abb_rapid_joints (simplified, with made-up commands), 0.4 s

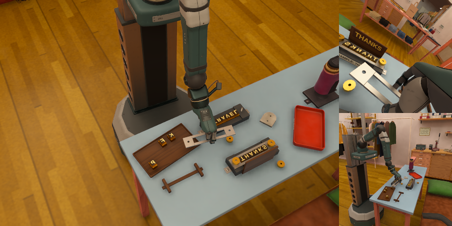R joints 3 56 116 -29 8, 569 -4 805, 1 9 -100, 99 -16 0, 24, tips 15 19 124, 16 72 125, 6 45 63. Torso joints 712. Camera 1160 -403 1894, -55 22 -80, 39 92 -1
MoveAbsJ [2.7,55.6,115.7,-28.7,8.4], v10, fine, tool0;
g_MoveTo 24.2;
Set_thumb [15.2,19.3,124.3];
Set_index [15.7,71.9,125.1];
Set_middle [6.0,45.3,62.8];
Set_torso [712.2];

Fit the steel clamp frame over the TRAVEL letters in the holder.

MoveAbsJ [-5.6,54.0,123.4,-34.9,8.6], v200, fine, tool0;
g_MoveTo 9.2;
Set_thumb [16.2,33.0,122.0];
Set_index [16.7,59.5,122.2];
Set_middle [6.0,45.3,62.7];
